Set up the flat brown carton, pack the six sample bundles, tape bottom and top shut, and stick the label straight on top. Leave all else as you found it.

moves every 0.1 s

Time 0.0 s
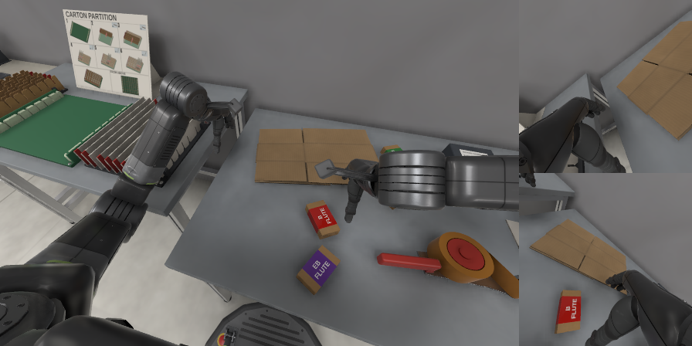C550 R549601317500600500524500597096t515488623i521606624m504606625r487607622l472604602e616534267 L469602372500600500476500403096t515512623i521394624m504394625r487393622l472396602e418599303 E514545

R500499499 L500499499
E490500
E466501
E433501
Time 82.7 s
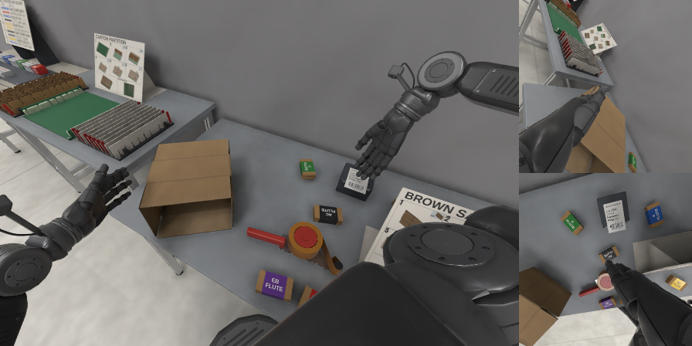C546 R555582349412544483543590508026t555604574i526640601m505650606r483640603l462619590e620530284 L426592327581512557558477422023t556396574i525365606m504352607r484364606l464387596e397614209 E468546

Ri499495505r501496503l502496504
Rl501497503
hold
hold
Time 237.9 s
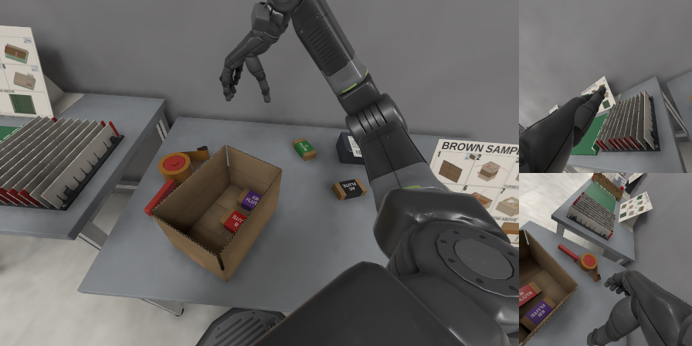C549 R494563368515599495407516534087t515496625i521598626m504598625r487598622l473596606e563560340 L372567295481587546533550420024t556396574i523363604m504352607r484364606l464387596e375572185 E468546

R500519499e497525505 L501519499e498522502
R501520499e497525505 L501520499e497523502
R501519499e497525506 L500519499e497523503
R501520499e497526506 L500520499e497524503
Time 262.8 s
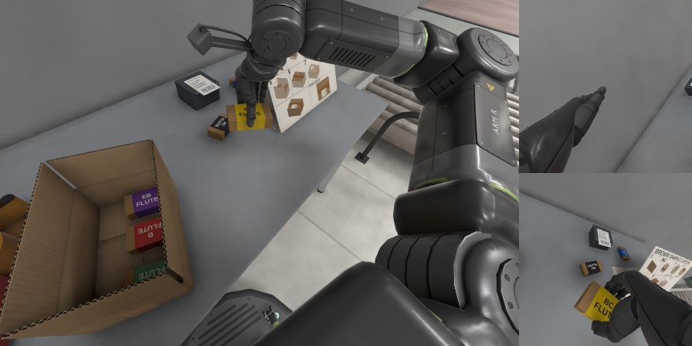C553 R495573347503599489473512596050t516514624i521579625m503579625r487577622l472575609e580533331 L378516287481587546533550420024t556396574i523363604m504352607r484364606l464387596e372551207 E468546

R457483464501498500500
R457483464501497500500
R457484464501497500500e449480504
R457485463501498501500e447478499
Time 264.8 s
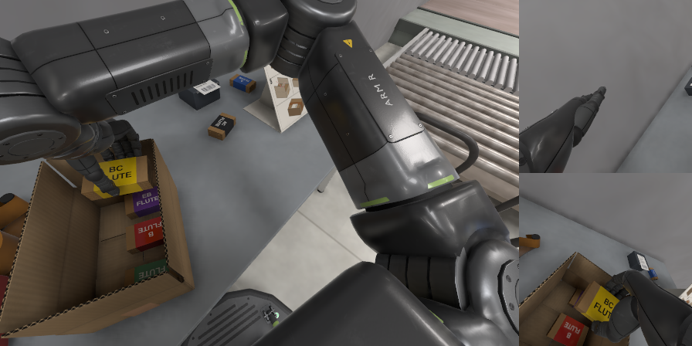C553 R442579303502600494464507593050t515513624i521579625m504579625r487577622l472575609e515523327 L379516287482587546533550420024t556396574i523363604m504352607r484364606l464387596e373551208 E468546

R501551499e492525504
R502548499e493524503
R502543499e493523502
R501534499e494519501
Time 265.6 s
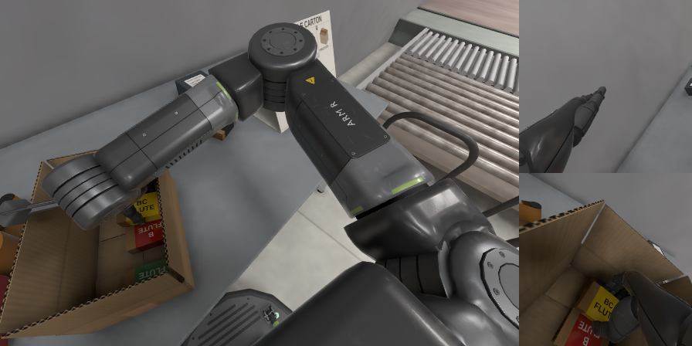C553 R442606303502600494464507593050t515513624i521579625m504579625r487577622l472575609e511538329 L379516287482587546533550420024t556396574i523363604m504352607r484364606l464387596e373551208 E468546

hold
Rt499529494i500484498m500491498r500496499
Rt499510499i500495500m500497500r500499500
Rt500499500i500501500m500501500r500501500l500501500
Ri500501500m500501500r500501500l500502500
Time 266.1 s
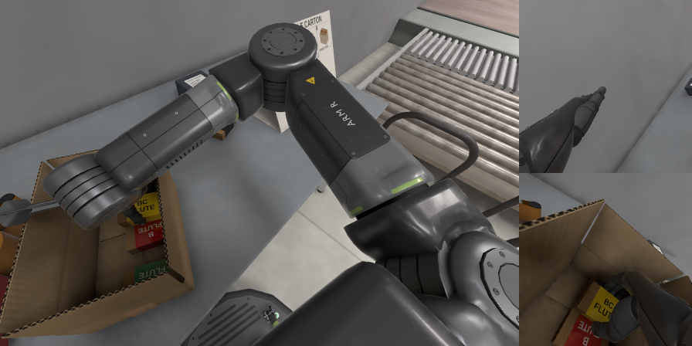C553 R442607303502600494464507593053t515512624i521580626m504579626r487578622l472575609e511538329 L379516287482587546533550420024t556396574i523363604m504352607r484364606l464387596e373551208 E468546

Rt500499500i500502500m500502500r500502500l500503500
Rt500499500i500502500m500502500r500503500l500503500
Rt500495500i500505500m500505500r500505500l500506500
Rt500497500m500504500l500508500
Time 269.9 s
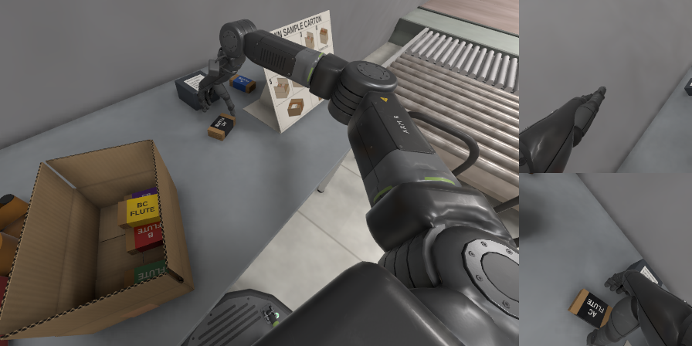C553 R474602387518598493409519537087t515495624i521597626m504598626r487598622l472598605e552551339 L379516287481587546533550420024t556396574i523363604m504352607r484364606l464387596e373551207 E468546

hold
R501499500
R501505500t500505500i500496500m500495500r500495500l500496502
R502517499t500511500i500490500m500489500r500489500l500491504
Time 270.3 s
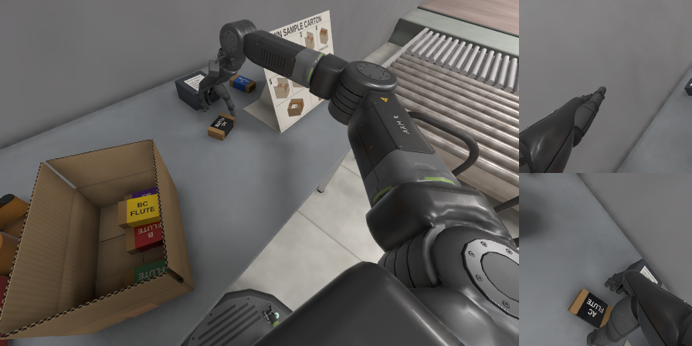C553 R474603388518598493409519537085t515496625i521597626m504597626r487598622l472598606e552551339 L379516287481587546533550420024t556396574i523363604m504352607r484364606l464387596e373551207 E468546

R503525498500499500500t500512500i500489500m500488500r500488500l500490503
R503525498t500511500i500490500m500488500r500488500l500489502
R502522499t500511500i500490500m500488500r500488500l500489500
R501522500t500510500i500489500m500488500r500488500l500488500
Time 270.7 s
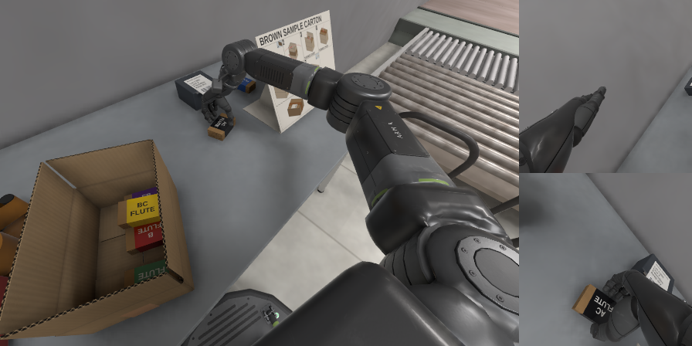C553 R475613387518598493409519536057t515510625i521583626m504582626r487582622l473583609e552557338 L379516287481587546533550420024t556396574i523363604m504352607r484364606l464387596e373551207 E468546

R500517499t500510500i500489500m500488500r500488500l500489500
R501509499t500501500i500500499m500500499r500496500l500496500
Rt501509499i500500499m500501499
Rr501499499
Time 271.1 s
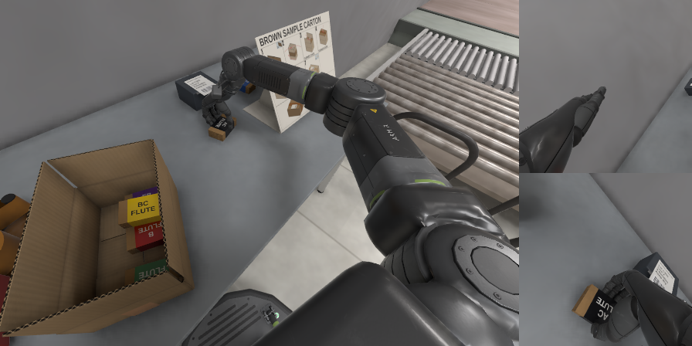C553 R475617388518598493409519536054t515508624i521578625m504577625r487575622l473575609e551559339 L378516287481587546533550420024t556396574i523363604m504352607r484364606l464387596e373551208 E468546

hold
Rt500511499i500497500m500498500r500499500
Rt499512499i500496500
Rt499513499i500495500m501497500r500499500
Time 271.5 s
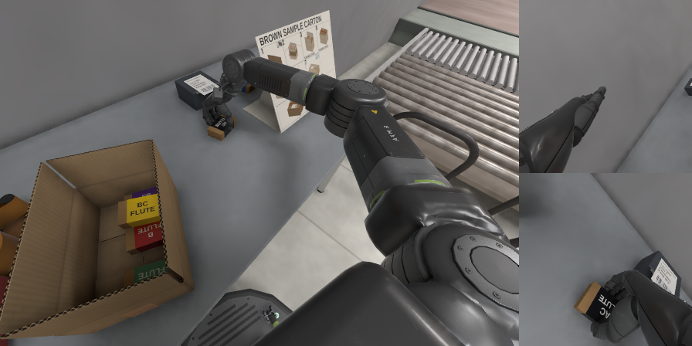C553 R475618387518598493409519536053t516511624i521579625m503579625r487577622l473575609e552559338 L379516287481587546533550420024t556396574i523363604m504352607r484364606l464387596e373551207 E468546

Rt499514499i500494500
Rt500516498i500492499m501494499l500499500
Rt500517498m500494499r500498499
R501492499t500518498i500491499
R501478499t500519498m500494499
R500463496500501500500t500520498i500490499e502481502
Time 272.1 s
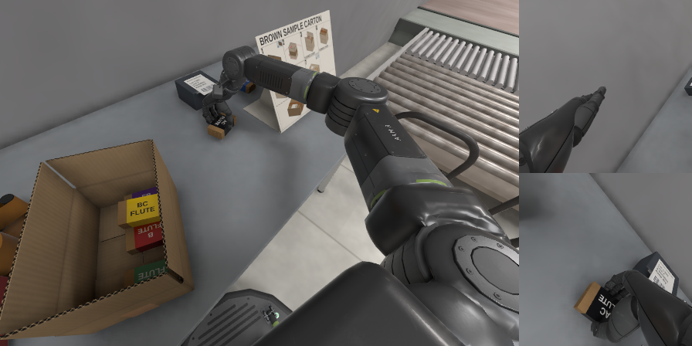C553 R475616387518598493409519536052t516512624i521579625m504578626r487577621l473575609e552557338 L379516287481587546533550420024t556396574i523363604m504352607r484364606l464387596e373551207 E468546

R498457490500502500500t500521497m500493499e505478501
R497454483500504500500t500522497i499489499e507478500
R495453476500506500500t500523496i499488498m500492498e509479499
R493454470501508501500t500524496i500487498r501497500e508478499
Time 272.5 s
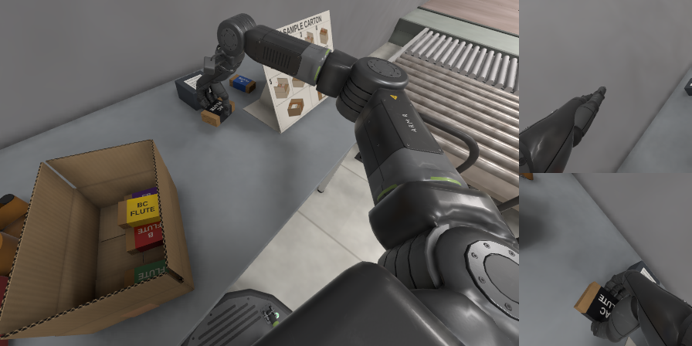C553 R473595381517598493411518542052t516512624i521579625m504579626r487577621l473574609e556548339 L379516286481587546533550420024t556396574i523363604m504352607r484364606l464387596e373551207 E468546

R492457465501510501500t500525496m501491498e508479498
R491460461500510501500t500527495i500486498e504479498
R491464457500511500500
R490467455500511500500t500529495i499485498m500491498r500496499
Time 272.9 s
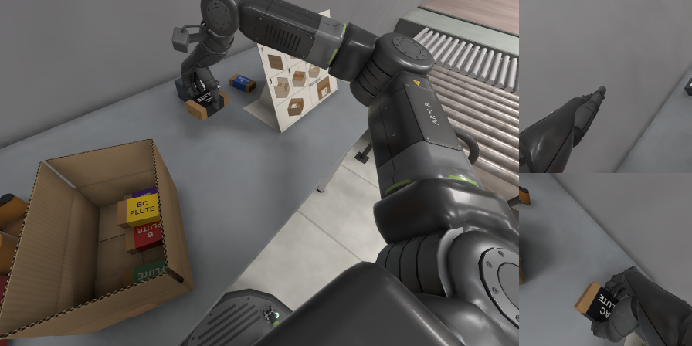C553 R470579365515599491418517555051t516512624i521579625m504578626r488577622l473575609e559539338 L379516286481587546533550420024t556396574i523363604m504352607r484364606l464387596e373551207 E468546

R489469453500511501500t500530494m500490498
R488473452500511501500
R488476451501510501500t500532493i500483497
R488478449501510501500t501533492m500489497e483477496
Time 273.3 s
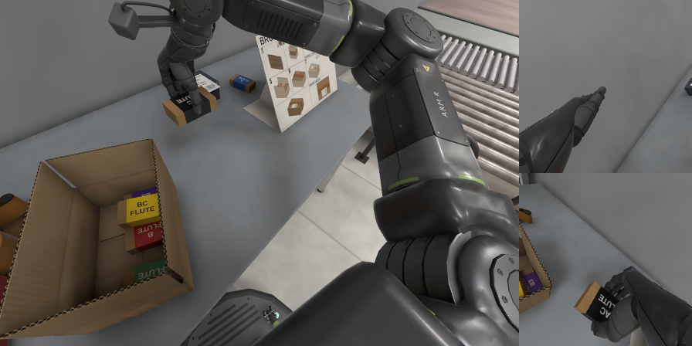C553 R465567345512599491427515567051t516513624i521579625m504578626r487577621l473575609e555531337 L379516287481587546533550420024t556396574i523363604m504352607r484364606l464387596e373551208 E468546

R488480448500511501500
R488483447500511500500t501535491i500481496r500495499
R488486447500511500500
R488488447500512501500t501537490i499480496m501488497
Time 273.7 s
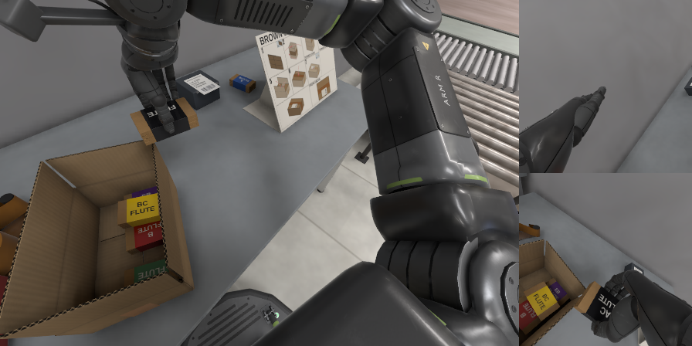C553 R459560322509599490439513578051t516513624i521579625m504578626r487577621l473575609e544521334 L379516287481587546533550420024t556396574i523363604m504352607r484364606l464387596e373551208 E468546

R488491446500513501500
R488494446501513501500t501539489i499479496m501487497
R487498445501514501500e457476478
R487503446501512501500t501540488i500478495e459472472
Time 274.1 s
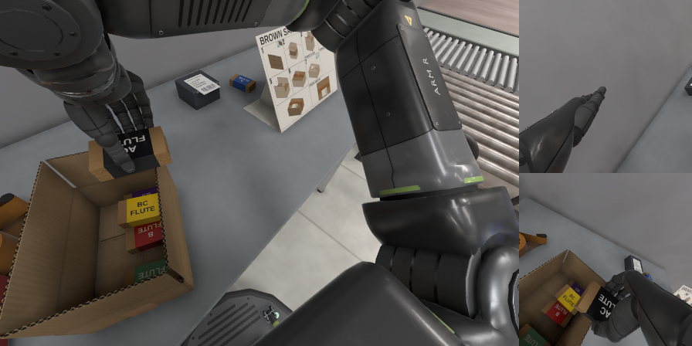C553 R453558299506599490455511589050t516513624i520579625m504578626r487577621l473575609e527512327 L379516287481587546533550420024t556396574i523363604m504352607r484364606l464387596e373551208 E468546

R488508447500510501500e461474469
R492509460500506501500e471484476
R497505480
R501501496499501500500m500486496l500497500
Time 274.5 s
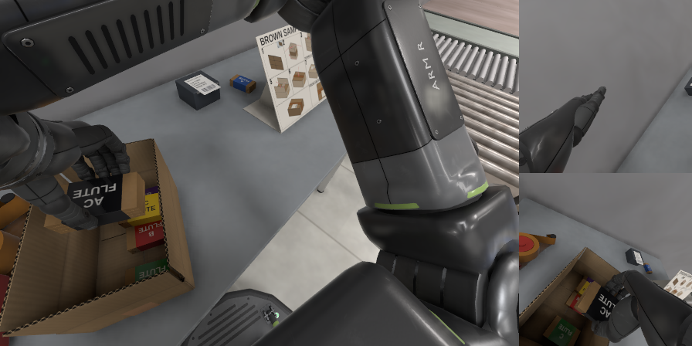C553 R450561283504600491464510593050t516513624i521579625m504579626r487577621l473575609e515504318 L379516287482587546533550420024t556396574i523363604m504352607r484364606l464387596e373551209 E468546

hold
hold
R501516499l501499500
R500535499
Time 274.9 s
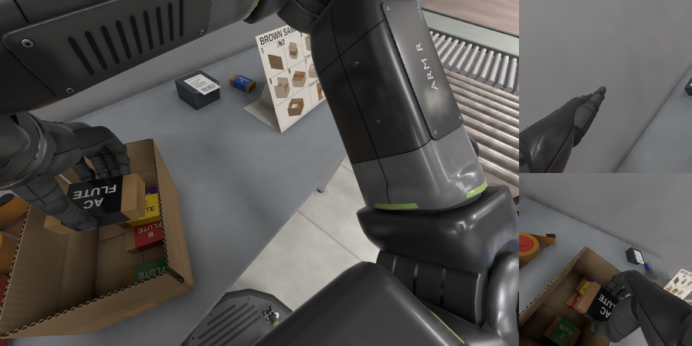C553 R450564283504599490465511593050t516513624i521579625m503578625r487577621l472574609e515505318 L379516287481587546533550420024t556396574i523363604m504352607r484364606l464387596e373551208 E468546

R500548500
R501552500
R502556499
R502555499e483525502
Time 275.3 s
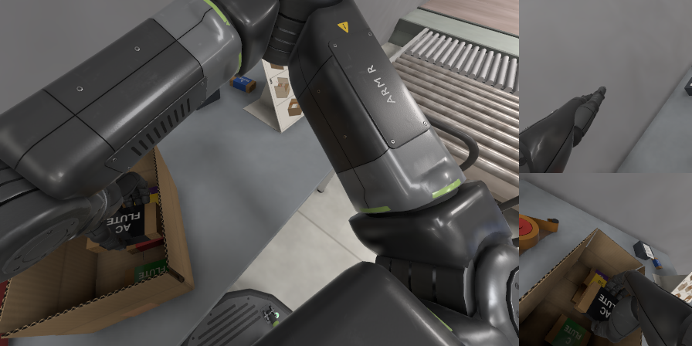C553 R449586283504599490465511593050t516513624i521579625m503578625r487577621l473574609e509516321 L379516287482587546533550420024t556396574i523363604m504352607r484364606l464387596e373551208 E468546

R502548500
R501538501
R500527503
R498517507
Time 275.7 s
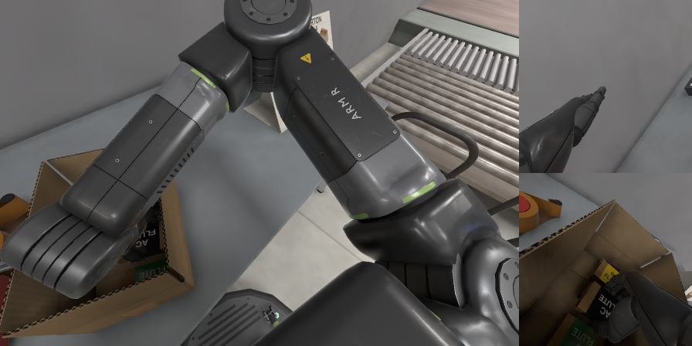C553 R449604284504599490464511593050t516513624i521579625m503578625r487577621l473574609e504525322 L379516287481587546533550420024t556396574i523363604m504352607r484364606l464387596e373551208 E468546

R496509513
R495503517
R498502512
hold
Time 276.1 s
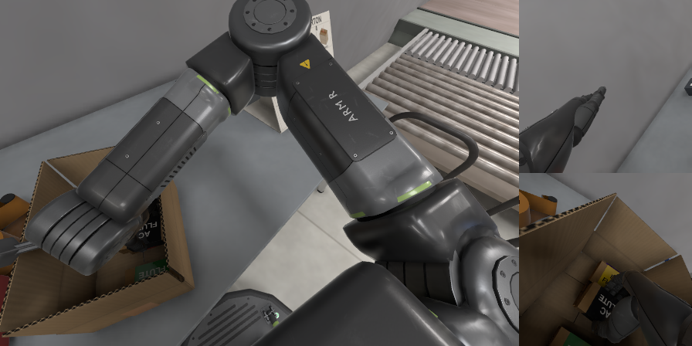C553 R447607289504599490464511593050t516513624i521579625m503578625r487577621l473574609e505528324 L379516287481587546533550420024t556396574i523363604m504352607r484364606l464387596e373551208 E468546

hold
hold
R501498500
hold
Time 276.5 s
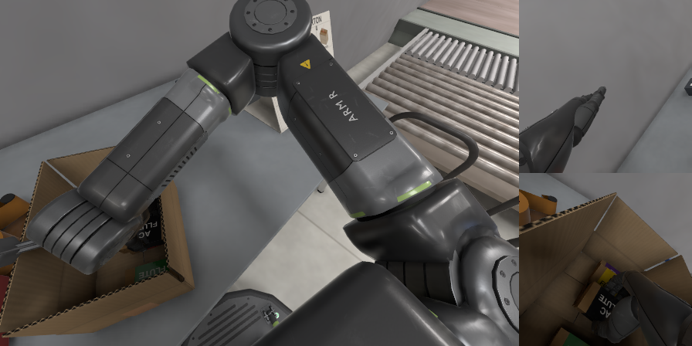C553 R447607289504599490464511593050t516513624i521579625m503578625r487577621l473574609e506528324 L379516287481587546533550420024t556396574i523363604m504352607r484364606l464387596e373551208 E468546

Rt499521497i500489499m501493499r500497500l500499500
Rt500499500i500499500m500499500r500499500l500500501
Ri500501500m500501500r500501500l500501500
Rt500499500i500502500m500502500r500502500l500502500
Rt500499500i500503500m500503500r500503500l500503499
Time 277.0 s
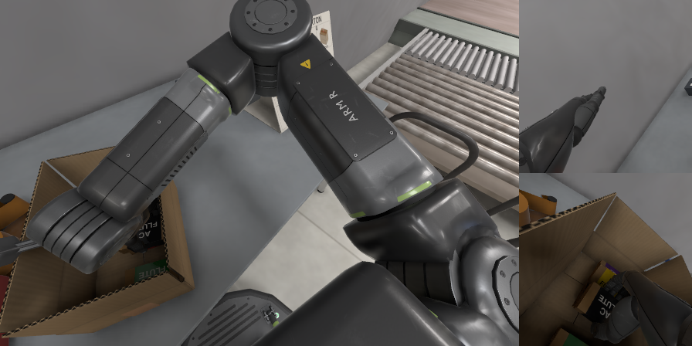C553 R447607289504599490465511593055t516510624i521581625m504580626r487578621l473575609e506528324 L379516287481587546533550420024t556396574i523363604m504352607r484364606l464387596e373551208 E468546

Ri500503500m500503500r500503500l500504500
Rt500496500i500505500m500504500r500505500l500510500
Rt500499500i500502500m500502500l500508500
Ri500499500l500506500
